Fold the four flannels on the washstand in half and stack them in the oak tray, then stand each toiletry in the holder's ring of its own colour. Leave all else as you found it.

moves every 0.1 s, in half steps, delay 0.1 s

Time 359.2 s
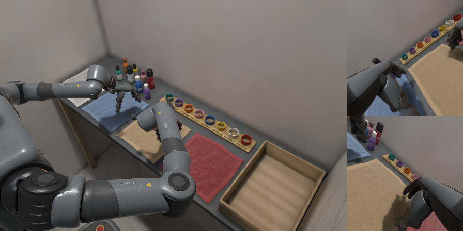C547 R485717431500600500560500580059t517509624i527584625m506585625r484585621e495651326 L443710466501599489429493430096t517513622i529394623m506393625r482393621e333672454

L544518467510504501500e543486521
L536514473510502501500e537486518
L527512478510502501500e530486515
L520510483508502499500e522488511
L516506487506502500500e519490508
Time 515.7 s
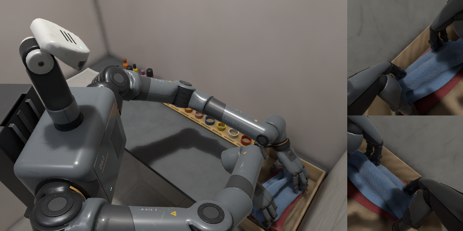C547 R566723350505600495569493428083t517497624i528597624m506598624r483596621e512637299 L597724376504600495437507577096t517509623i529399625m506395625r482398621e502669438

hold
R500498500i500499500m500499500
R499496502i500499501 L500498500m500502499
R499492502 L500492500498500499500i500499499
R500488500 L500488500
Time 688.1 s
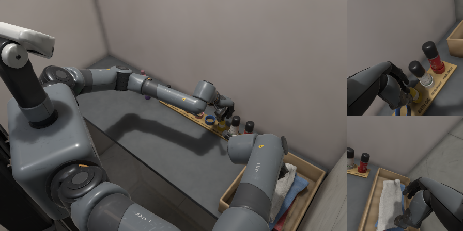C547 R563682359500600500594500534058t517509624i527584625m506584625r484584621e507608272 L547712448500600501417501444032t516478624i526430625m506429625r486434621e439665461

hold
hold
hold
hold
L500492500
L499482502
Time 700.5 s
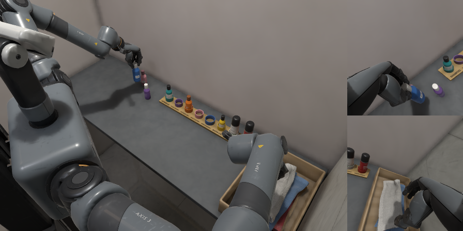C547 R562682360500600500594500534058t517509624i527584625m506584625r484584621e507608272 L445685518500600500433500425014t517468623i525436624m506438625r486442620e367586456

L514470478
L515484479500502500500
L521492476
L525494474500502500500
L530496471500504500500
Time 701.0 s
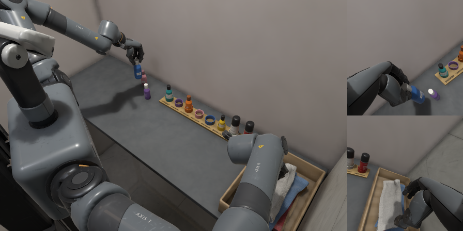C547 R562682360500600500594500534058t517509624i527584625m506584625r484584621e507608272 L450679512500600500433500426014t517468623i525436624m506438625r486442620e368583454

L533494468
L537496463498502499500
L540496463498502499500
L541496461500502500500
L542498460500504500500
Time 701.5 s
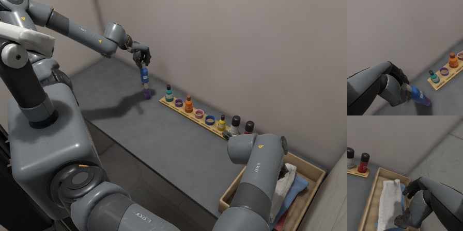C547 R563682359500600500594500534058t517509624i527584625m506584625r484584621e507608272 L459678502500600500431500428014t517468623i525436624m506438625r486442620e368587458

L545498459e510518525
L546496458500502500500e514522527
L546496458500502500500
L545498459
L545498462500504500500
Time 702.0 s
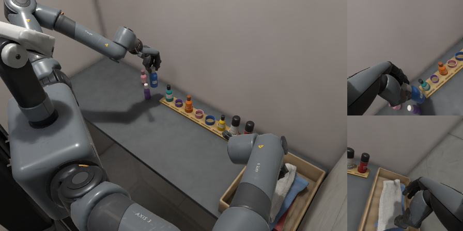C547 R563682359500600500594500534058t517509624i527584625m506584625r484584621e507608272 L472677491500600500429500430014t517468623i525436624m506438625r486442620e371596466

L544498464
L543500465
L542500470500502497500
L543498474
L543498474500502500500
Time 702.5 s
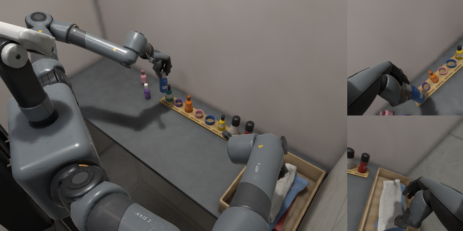C547 R563682360500600500594500534058t517509624i527584625m506584625r484584621e507608272 L483677482501600500427500431014t517468623i525436624m506438625r486442620e376622478

L548500475500504500500
L549500479
L552500482500502500500
L554500486500502500500
L554500486
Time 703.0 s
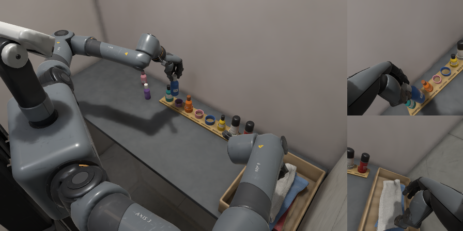C547 R563682360500600500594500534058t517509624i527584625m506584625r484584621e507608272 L497677476500600499426500433014t517468623i525436624m506438625r486442620e391639482

L556498487500502500500
L554500486500504500500
L554500486
L551500486501502498500
L550500485501502498500
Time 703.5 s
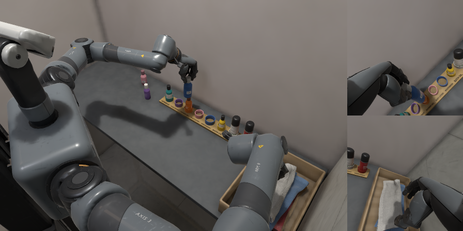C547 R563682360500600500594500534058t517509624i527584625m506584625r484584621e507608272 L513677472500600500424500435014t517468623i525436624m506438625r486442620e408646481

L547500482
L542500481500502500500
L539502478
L538508474501502498500
L537518471501504498500
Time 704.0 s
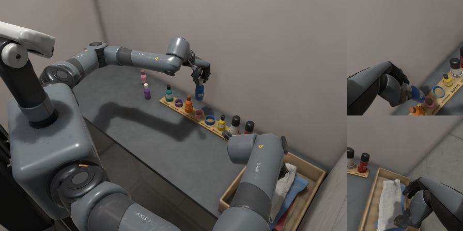C547 R563682360500600500594500534058t517509624i527584625m506584625r484584621e507608272 L524678468500600500423500436014t517468623i525436624m506438625r486442620e420649478

L537526471
L533532473498502499500
L528534476
L520534483t501489497
L513530488500502500500
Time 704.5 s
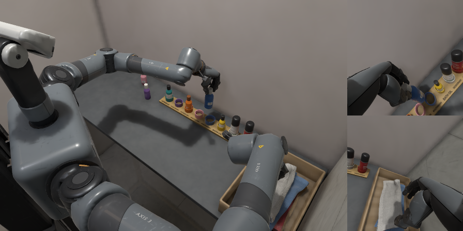C547 R563682359500600500594500534058t517509624i527584625m506584625r484584621e507608272 L533686460500600500422500438014t517468623i525436624m506438625r486442620e428654474

L508530491
L504526495
L503524497
L503524497
L501520498
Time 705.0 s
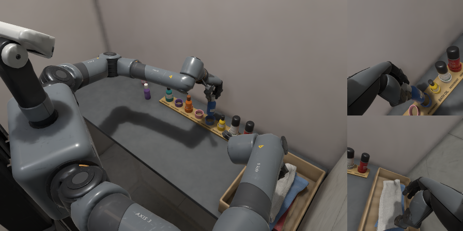C547 R563682360500600500594500534058t517509624i527584625m506584625r484584621e507608272 L535694459500600500421500438015t517468623i525436624m506438625r486442620e429657472

L500518500e499500502
L500514500
L500512500
hold
hold
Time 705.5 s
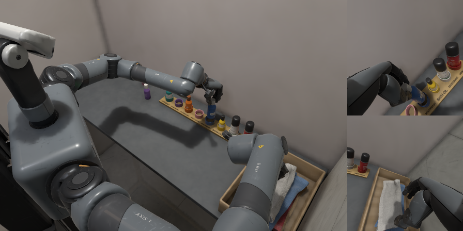C547 R563682360500600500594500534058t517509624i527584625m506584625r484584621e507608272 L535698459500600500421500438015t517468623i525436624m506438625r486442620e429658472

hold
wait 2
L497500500
hold
L497500500
L497502500
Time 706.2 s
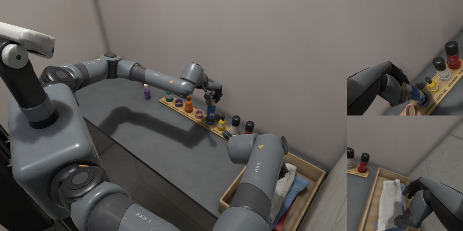C547 R563682360500600500594500534058t517509624i527584625m506584625r484584621e507608272 L535698459500600500421500438015t517468623i525436624m506438625r486442620e428658472

L498506499
L500510500
L500510500
L500510500
L498510499
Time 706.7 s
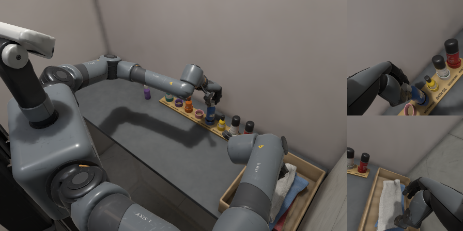C547 R563682360500600500594500534058t517509624i527584625m506584625r484584621e507608272 L535701459500600500421500438015t517468623i525436624m506438625r486442620e428659472

L498510499
L500510500
L500510500
L500510500
L500510500
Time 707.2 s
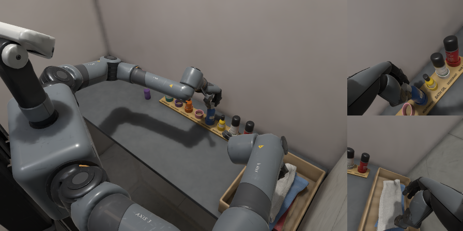C547 R563682360500600500594500534058t517509624i527584625m506584625r484584621e507608272 L535704459500600500421500438015t517468623i525436624m506438625r486442620e428660471

L500512500
L498510499
L498508499
hold
L500502500
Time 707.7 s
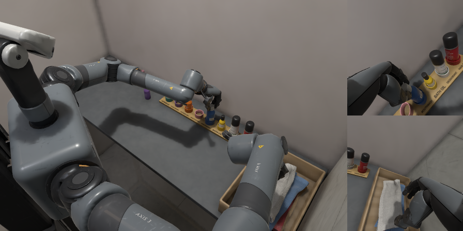C547 R563682360500600500594500534058t517509624i527584625m506584625r484584621e507608272 L535706459500600500421500438015t517468623i525436624m506438625r486442620e428661471

hold
L500502500
hold
L498502499
L498502499
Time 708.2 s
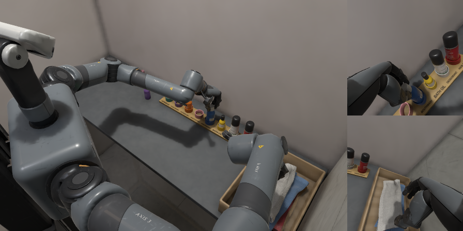C547 R563682359500600500594500534058t517509624i527584625m506584625r484584621e507608272 L535707459500600500421500438014t517468623i525436624m506438625r486442620e428661471

L500502500
L500504500
L500500500
hold
hold
hold
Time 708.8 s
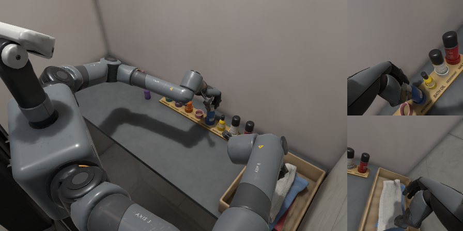C547 R562682359500600500594500534058t517509624i527584625m506584625r484584621e507608272 L535707459500600500421500438014t517468623i525436624m506438625r486442620e428661471

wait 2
Lt501491498i500506499
Lt500496499i500502499m500502499
Lt500501500i500499500m500499500
Li500498500r500499500
Lt500501500i500498500m500498500r500497500
Lt500502500i500497500m500497500r500496500
Lt500505500i500496500m500494500r499494500
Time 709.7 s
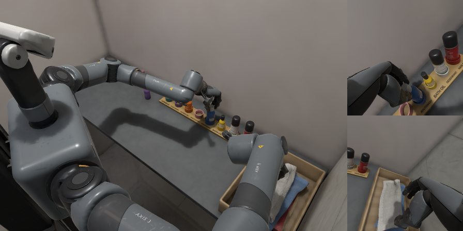C547 R563682359500600500594500534058t517509624i527584625m506584625r484584621e507608272 L535707459500600500421500438019t517470624i525434624m506436625r486440620e428661471

Lt500511500i501490501m500490500r499489500
Lt500510500m500490500r499488500
Li501495500r499490500
hold
hold
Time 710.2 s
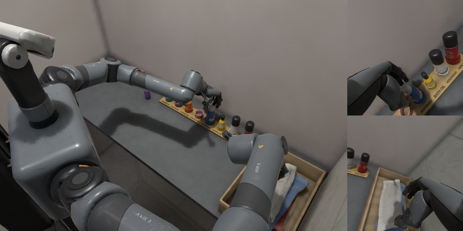C547 R563682359500600500594500534058t517509624i527584625m506584625r484584621e507608272 L535707459500600500421500438040t517481624i526425625m506424625r485425621e428661471

hold
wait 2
L500494500
L500486500
L500476500
L499470502
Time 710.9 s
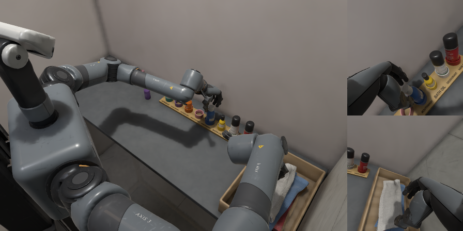C547 R563682359500600500594500534058t517509624i527584625m506584625r484584621e507608272 L535704458500600500421500438041t517482624i526425625m506424625r485425621e428660471

L499468502
L500468500
L500478500
hold
hold
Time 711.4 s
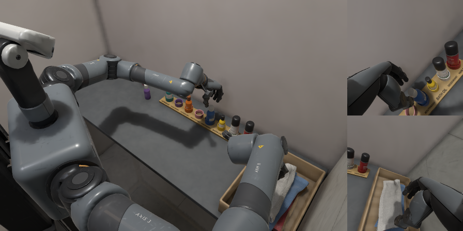C547 R563682359500600500594500534058t517509624i527584625m506584625r484584621e507608272 L535698459500600500421500438041t517482624i526425625m506424625r485425621e428658472

L495494503
L492490506500498500500
L487484510
L482482511500498500500
L477484515500496500500
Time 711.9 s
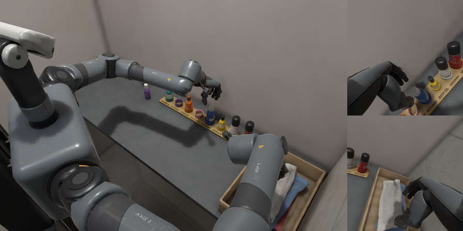C547 R563682359500600500594500534058t517509624i527584625m506584625r484584621e507608272 L532695461500600500422500437041t517482624i526425625m506424625r485425621e426657474

L473488519500496500500
L468490525502494501500
L464494527502492501500
L457494532500492500500e459484517
L453496536500492500500
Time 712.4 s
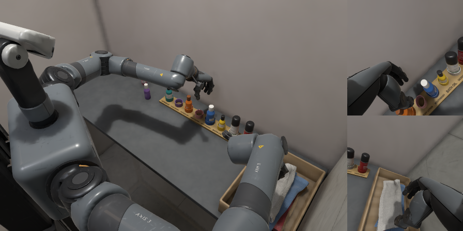C547 R563682359500600500594500534058t517509624i527584625m506584625r484584621e507608272 L523693467500600500426500433041t517482624i526425625m506424625r485425621e417655477

L451496539500492500500
L449498541500490500500
L449496541500490500500
L449496541500490500500
L448498542500492500500
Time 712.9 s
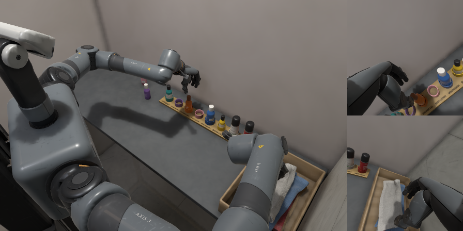C547 R563682359500600500594500534058t517509624i527584625m506584625r484584621e507608272 L508692479501600500433501426041t517482624i526425625m506424625r485425621e403651481

L450498544499492502500
L450498544499490502500e451468505
L450498544502490501500
L451500545502490501500
L451500545500490500500
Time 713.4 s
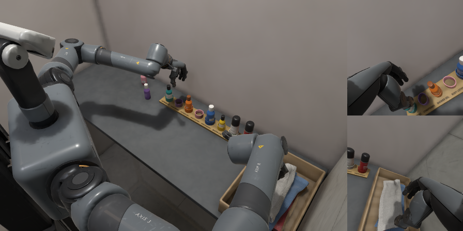C547 R563682359500600500594500534058t517509624i527584625m506584625r484584621e507609272 L496692490500600500439500421041t517482624i526425625m506424625r485425621e389643482

L454500545500492500500
L454498545500492500500
L453498546500490500500
L451500548500490500500
L450502549500490500500
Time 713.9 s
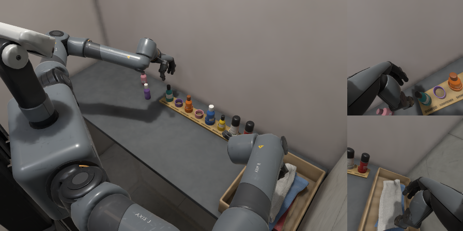C547 R563682359500600500594500534058t517509624i527584625m506584625r484584621e507609272 L483691503500600500446500416041t517482624i526425625m506424625r485425621e378632480

L450500549500490500500e476442488
L450500549500490500500
L452500551502490501500
L453502549500492500500
L454502548500492500500
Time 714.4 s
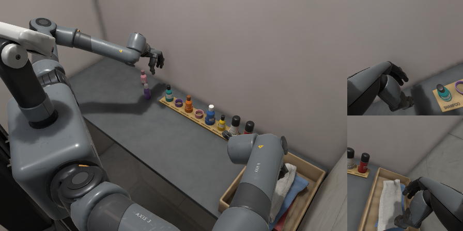C547 R563682359500600500594500534058t517509624i527584625m506584625r484584621e507608272 L470692516500600500454500411041t517482624i526425625m506424625r485425621e372617476

L454502548500490500500
L457504545500490500500
L458504543502490501500
L462504539500490500500
L467504535500492500500
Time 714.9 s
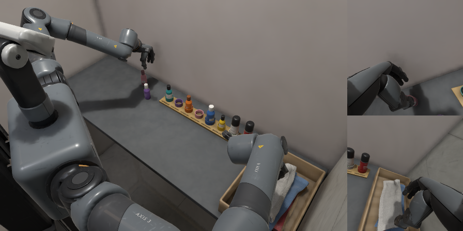C547 R563682360500600500594500534058t517509624i527584625m506584625r484584621e507608272 L458693528501600500462500408041t517482624i526425625m506424625r485425621e371608473

L471506531500494500500
L476516525500496500500
L482526519502496501500
L487530515
L490528512
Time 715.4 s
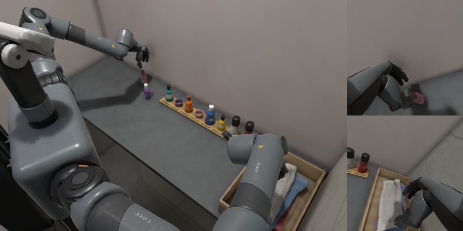C547 R562682359500600500594500534058t517509624i527584625m506584625r484584621e507608272 L452698535500600501466500406041t517482624i526425625m506424625r485425621e371610473

L492524509
L494516508500498500500
L497508503
hold
L500500500
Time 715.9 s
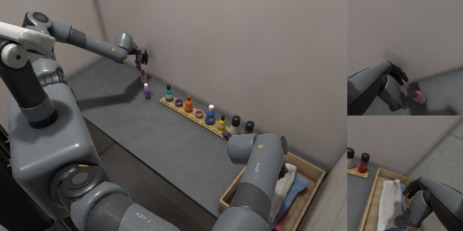C547 R563682359500600500594500534058t517509624i527584625m506584625r484584621e507608272 L451701536500600501466500406041t517482624i526425625m506424625r485425621e370613474

hold
Lm500501500
L497504500
L497508500
L497514500
L497518500498502499500
L500522500
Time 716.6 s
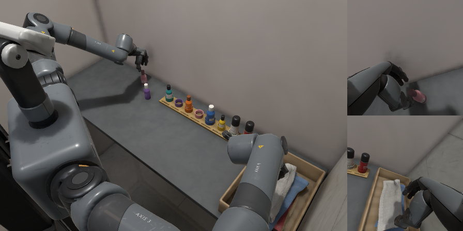C547 R563682359500600500594500534058t517509624i527584625m506584625r484584621e507608272 L450704537500600500466500406041t517482624i526425625m506425625r485425621e370615475

L500520500
L500520500
L500520500
L500520500
L498520499
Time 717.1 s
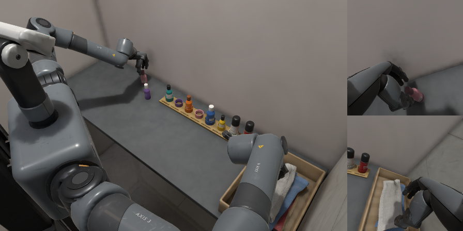C547 R563682359500600500594500534058t517509624i527584625m506584625r484584621e507608272 L450710537500600500466500406041t517482624i526425625m506425625r485425621e370620476

L498516499
L500512500
hold
hold
Lt500497500i500503500m500503500r500502500
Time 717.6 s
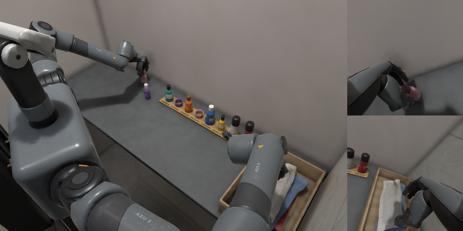C547 R563682359500600500594500534058t517509624i527584625m506584625r484584621e507608272 L450713537500600500466500406040t517481624i526425625m506426625r485425621e370623476

Lt500496500i500501500m500501500r500503500
Lt501492499i500504500m500502500
Lt500498500i500501500
Lt500495499i500503499m500503499r501506500
Lt499500500i500502500m500502500r500501500
Lt500496500i500504500m500505500r500504500
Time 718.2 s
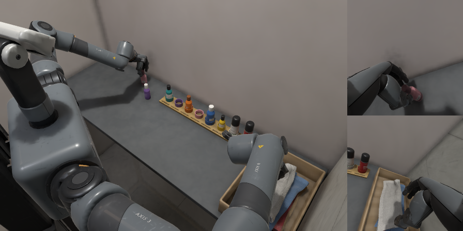C547 R563682360500600500594500534058t517509624i527584625m506584625r484584621e507608272 L450713537500600500466500406030t517475623i526429624m506429624r485431621e370623476

Lr500504500
Lt500497500i500504500m500505500
Lt500497500i500504500m500505500r500504500
Lt500497500i500504500m500505500r500504500
Lt500497500i500504500m500505500r500504500
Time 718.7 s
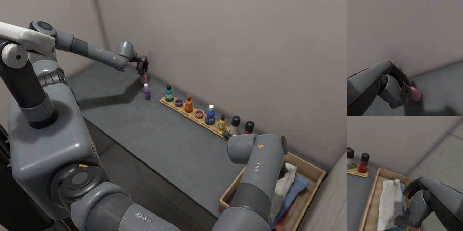C547 R563682360500600500594500534058t517509624i527584625m506584625r484584621e507608272 L450713537500600500466500406018t517471623i525435624m506437625r486436621e370623476

Lt500496500i500504500m500505500r500504500
Lt500496500i500504500m500505500r500504500
Lt500499500i500504500m500505500r500504500
Lt500498500i500501500m500501500r500505500
Lt501493498i500502499m500501499
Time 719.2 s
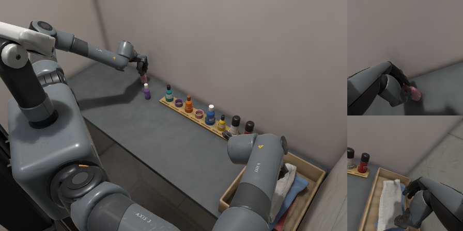C547 R563682359500600500594500534058t517509624i527584625m506584625r484584621e507608272 L450712537501600500466500406013t517470624i525439625m506441625r487443621e370623476

Lt501487496i500504498m500502498
Lt501486496i500506498m500504498
Li499507498m500505498r500501500
Lt501489497
Li499508498
hold
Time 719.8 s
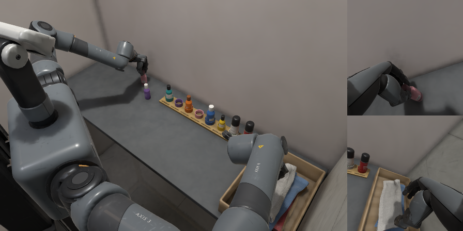C547 R563682359500600500594500534058t517509624i527584625m506584625r484584621e507608272 L450712537500600500466500406011t517467623i525439625m506440625r487445621e370623476

hold
L500496500
L500492500
L500486500t501493498i500505498m500504498
L501482498
L501480498
